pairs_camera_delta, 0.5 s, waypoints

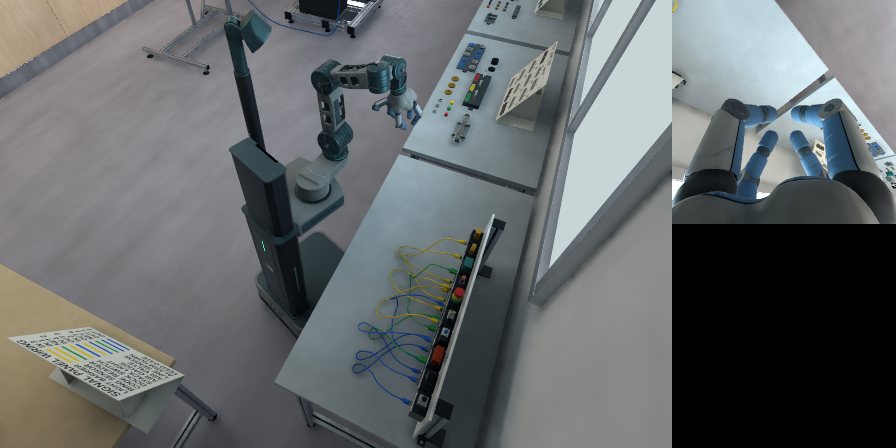R 272 -396 1535, 33 47 82, 41 -85 32, 32, tips 0 -26 157, 26 0 157, 0 25 157, -25 0 157. Base. Camera 1385, -1 -59 -81

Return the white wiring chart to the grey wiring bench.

position x=-1 y=+0 z=-1 rotation rx=+0.1 ry=+0.1 rz=-0.1 thumb thumb_x=+0 thumb_y=+0 thumb_z=+0 index index_x=+0 index_y=+0 index_z=+0 middle middle_x=+0 middle_y=+0 middle_z=+0 ring ring_x=+0 ring_y=+0 ring_z=+0 | base forward=-145 left=+2 turn_left=-1.6
